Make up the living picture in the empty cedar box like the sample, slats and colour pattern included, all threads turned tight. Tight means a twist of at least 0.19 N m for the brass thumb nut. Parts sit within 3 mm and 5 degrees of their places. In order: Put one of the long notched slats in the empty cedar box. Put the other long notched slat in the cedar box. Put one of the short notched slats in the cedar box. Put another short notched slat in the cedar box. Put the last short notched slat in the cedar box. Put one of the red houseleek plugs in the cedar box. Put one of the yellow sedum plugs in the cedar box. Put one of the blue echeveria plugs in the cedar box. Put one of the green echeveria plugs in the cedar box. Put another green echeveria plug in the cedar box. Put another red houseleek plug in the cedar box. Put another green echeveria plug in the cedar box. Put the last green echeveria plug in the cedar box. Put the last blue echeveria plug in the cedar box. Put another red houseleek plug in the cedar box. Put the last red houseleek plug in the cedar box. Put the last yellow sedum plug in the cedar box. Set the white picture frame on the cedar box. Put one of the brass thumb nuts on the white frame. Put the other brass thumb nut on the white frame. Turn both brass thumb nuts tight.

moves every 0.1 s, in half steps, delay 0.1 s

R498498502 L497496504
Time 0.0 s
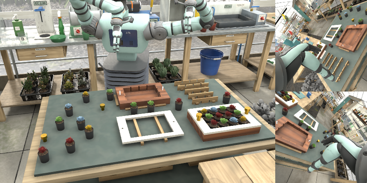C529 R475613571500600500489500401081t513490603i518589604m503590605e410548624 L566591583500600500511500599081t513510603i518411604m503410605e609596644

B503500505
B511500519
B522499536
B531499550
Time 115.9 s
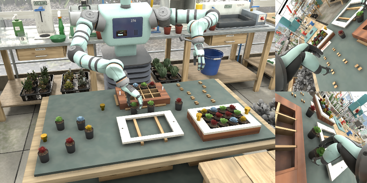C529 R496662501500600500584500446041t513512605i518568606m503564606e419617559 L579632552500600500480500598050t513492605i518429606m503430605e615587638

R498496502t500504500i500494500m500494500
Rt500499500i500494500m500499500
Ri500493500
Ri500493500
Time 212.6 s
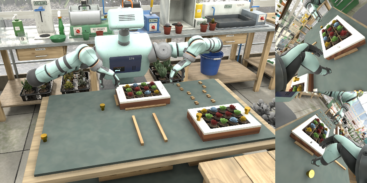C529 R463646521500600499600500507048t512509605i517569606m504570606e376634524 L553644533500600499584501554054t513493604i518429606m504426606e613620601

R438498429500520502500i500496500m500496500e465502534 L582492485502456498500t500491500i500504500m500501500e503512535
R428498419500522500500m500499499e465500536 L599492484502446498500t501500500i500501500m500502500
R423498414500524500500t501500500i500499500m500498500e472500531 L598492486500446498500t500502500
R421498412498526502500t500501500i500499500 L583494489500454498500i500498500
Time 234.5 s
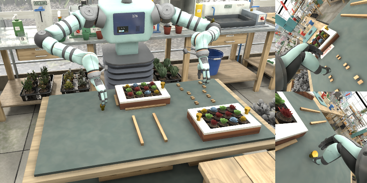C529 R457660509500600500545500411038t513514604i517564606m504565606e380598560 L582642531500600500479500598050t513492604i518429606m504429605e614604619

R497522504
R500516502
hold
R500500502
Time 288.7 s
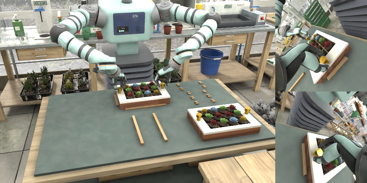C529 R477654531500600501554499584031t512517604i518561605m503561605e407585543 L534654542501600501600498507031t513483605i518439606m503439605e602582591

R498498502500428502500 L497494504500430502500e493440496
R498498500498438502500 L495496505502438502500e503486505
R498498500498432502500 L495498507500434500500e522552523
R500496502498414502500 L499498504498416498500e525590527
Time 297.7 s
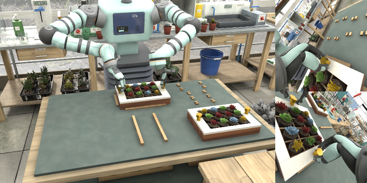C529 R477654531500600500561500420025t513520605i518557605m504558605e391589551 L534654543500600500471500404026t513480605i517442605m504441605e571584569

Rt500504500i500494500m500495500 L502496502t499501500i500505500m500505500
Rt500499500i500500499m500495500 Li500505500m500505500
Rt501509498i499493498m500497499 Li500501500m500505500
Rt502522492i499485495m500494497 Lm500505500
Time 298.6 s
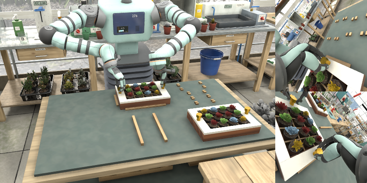C529 R477654531500600500560500420017t514525604i518555605m503554605e391589551 L534654543500600500471500404019t513479604i518447605m503449605e571584569

R502500502500542500500 L502500502500540500500i499516494
R502500500500566500500i494481492 L502502502500566500500i499517494
R500502500500574502500e558520475 L502502502500576500500t501474490i499519492m501507497
R500502498500576502500t508530486i492485493m500487495 L502502502500576500500t499471488i499521491m501507497
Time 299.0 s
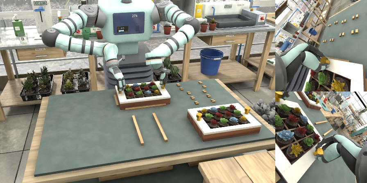C529 R477655531501600500536500407013t509526604i525548604m504555605e396593549 L534654543500600500446500416016t516478604i518447605m503452604e569584569

R500500498500576502500 L502502502500576500500t497468486i499523489m501507497
R498500498500564502500t514528487i492485493m501485494 L502500500500566500500i501524490m501505498
R493500496500536502500 L502500500500536500500t494469486
Rt519529486i497482491 L502500498t491469486i500524489m500502499
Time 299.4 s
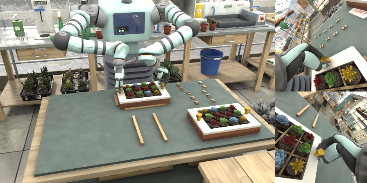C529 R478655531500600499483499401013t502527602i519550605m503556606e410595544 L534655544500600500410500456013t521477604i517447605m503456603e570586569

Rt521530486
hold
Rt514520494i498489496m500491497 Lt496481494i499516494m501501499
Rt502504500i499498500m500498500 Lt499497500i501503500m501500500
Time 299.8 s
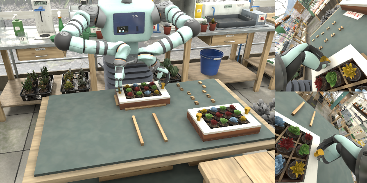C529 R478655531500600499479499402014t503526603i519550605m505555605e411594544 L534655544500600500408500460013t521476604i517447606m503456603e570587569

Rt499499500i499501500m500501500 Lt500501500i501500500m500499500
Rt500499500i499501500m500502500 Lt499501500i501499500m500498500
Rt500499499i499501499 Lt499501499i500498499m500497500
Rt500498499i500501499m500503499 Lt499502500m500496501
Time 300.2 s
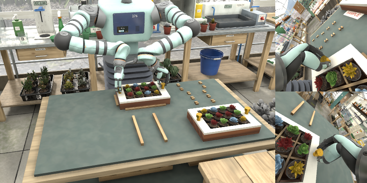C529 R477655531500600499479499402018t502524603i519553605m504556606e410594544 L534655544500600500408500460016t522479604i518444606m503456603e570587569

Rt503492500i499507499m500507499 Lt497507500i500494499m500486502
R502498502t507491501i499511500m499508500 Lt495508501i500491500m500480502
Rt508493501m499504500 Lt494505501i500493500m501481501
Rt507497501i499504500 Lt494501500i500497500m501492501
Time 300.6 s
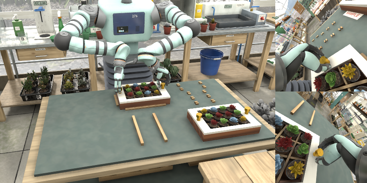C529 R477655531500600500478500402034t506516603i518562605m504564605e410594544 L534655543500600500408500460034t518485604i518437605m503439605e570587569

Rt504499501 Lm500500501
Ri500499500 Li500501500
R499490504500490500500 L500490502500486500500t499500500m500502500
R500470502500464500500t501501500 L502474500500446500500
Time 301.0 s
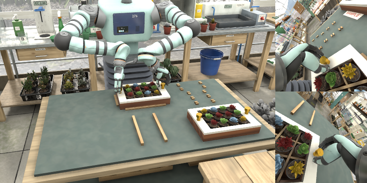C529 R477655531500600500480500402037t512514604i518564605m504564605e410594544 L534655543500600500409500459036t513485604i518436605m503436606e570587569

R500460502500444498500 L502462500500414500500
R499468504500434498500 L500456500500404500500
R499478504500426500500 L500460502500402500500
R499478504500414500500e433470530 L502474502500402500500
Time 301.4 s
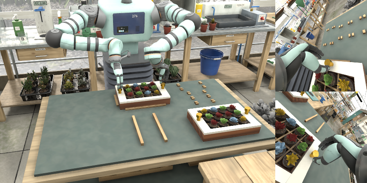C529 R477649531500600500522500403036t512515604i518563605m504564605e400592547 L534647543500600499451500413036t513485604i518436605m504436605e570578569

R502476502500410500500 L502488502500402500500e542524516
R502478502500426498500 L502494502500402500500e553536523
R502484500500452498500 L504498503500402500500
R502490500500478498500 L503498505500404502500
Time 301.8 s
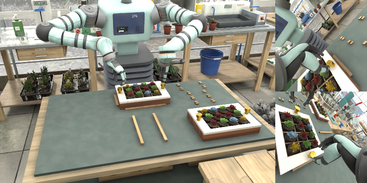C529 R477644531500600500572500431036t512515604i518563605m504564605e388585552 L534645543501600500525500403036t513485604i518436605m504436605e578580572

R500496502500494500500 L501498504500404502500
R499498504 L499498504500402500500e564496547
L501498504500402500500
L502498502498402500500
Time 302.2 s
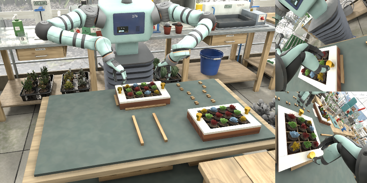C529 R477644531500600500576500436036t512515604i518563605m504564605e387584553 L534645543501600501584500446036t513485604i518436605m504436605e592580581

L500498502498402500500e546476548
L499498504498404502500
L499498504498408502500
L500498502498420500500e503438515
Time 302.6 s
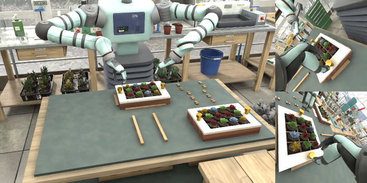C529 R477644531500600500576500435036t512515604i518563605m504564605e387584553 L534645543501600501598499518036t513485604i518436605m504436605e603575592

L498496502498432500500
L497494504500440500500
L497494505502444500500
Re502500498 L497496504500444500500e518536510
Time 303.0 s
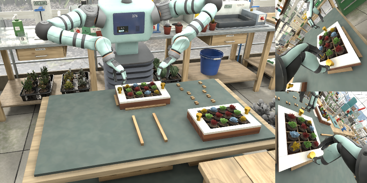C529 R477644531500600500576500435036t512515604i518563605m504564605e387584553 L534645543501600501581499559036t513485604i518436605m504436605e601561594

L500496500498444502500e526564513
L502494498498448502500
L502494498498462500500
L498496500
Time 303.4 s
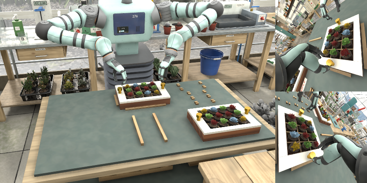C529 R478644531500600500576500435036t512515604i518563605m504564605e387584553 L534644543500600501547499588036t513485604i518436605m504436605e605569596

hold
hold
hold
R500498502t500499500i500501500m500501500 L504498503t500501500i500499500m500499500
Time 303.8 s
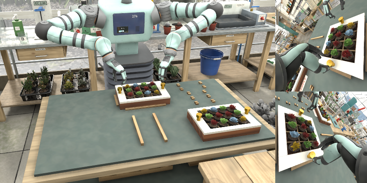C529 R477644531500600500576500435036t512515604i518563605m504564605e387584553 L534644543500600500544500590036t513485604i518436605m504436605e604570595

R488496500500504500500t500493500i500507500m500506500 L513496505500496500500t500506500i500494500m500494500
R470492496500508500500t500488500i500512500m500512500 L529492508500490500500t500512500i500488500m500488500
R444488493500514500500t501484500i500516500m500516500 L555486513500484500500t500516500i500484500m500484500
R421484488500522500500t501482500i500517500m500518500 L576484519500480500500t500518500i500483500m500482500
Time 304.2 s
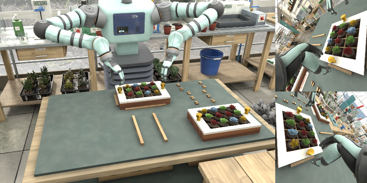C529 R473643530500600500573500432052t512507604i518572605m503572605e384583555 L539643544500600500540500592052t513493605i518428606m504428605e606569598

R409480486500526500500t500485499m500515500 L589482522500476500500t500515499i499487499m500485500
R409480484500524500500i500508499 L591482522500474500500i499492498
R420484484500522502500 L580484518500478500500
R435488489500518502500 L565486513500482500500
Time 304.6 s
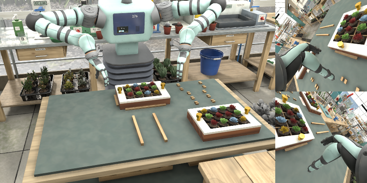C529 R453640526501600500560500420081t512490604i518588605m503589605e372576566 L558640548499600500522500597081t513509604i517413605m503411606e614566614

R457490491500512500500 L545490509500488498500
R474492495500508500500 L527494505500492498500
R488496500 L512496502
L504496503
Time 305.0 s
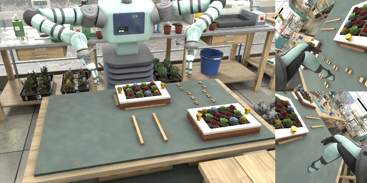C529 R445638524501600500553500415081t512490603i518589604m503590605e367573573 L567639550500600500514500599081t513510603i517414605m503411606e616564623

hold
R500496502
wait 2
L498498502
hold
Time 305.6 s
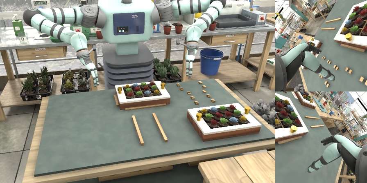C529 R444638524500600500553500415081t512490603i518589604m503590605e367572573 L567638550500600500514500599081t513510603i517414605m503411606e616564623

L498498502
hold
L500496502
hold
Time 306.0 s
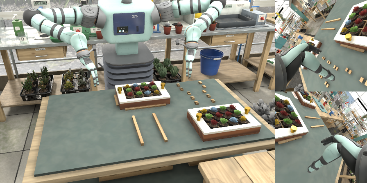C529 R444638524500600500553500415081t512490603i518589604m503590605e367572573 L567639550500600500514500599081t513510603i517414605m503410606e616564623

hold
hold
hold
hold
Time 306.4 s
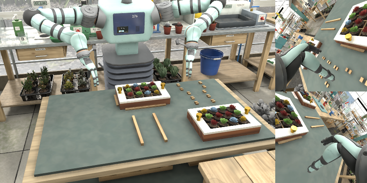C529 R444638524500600500553500415081t512490603i518589604m503590605e367572573 L567638550500600500514500599081t513510603i517414605m503411606e616564623

done
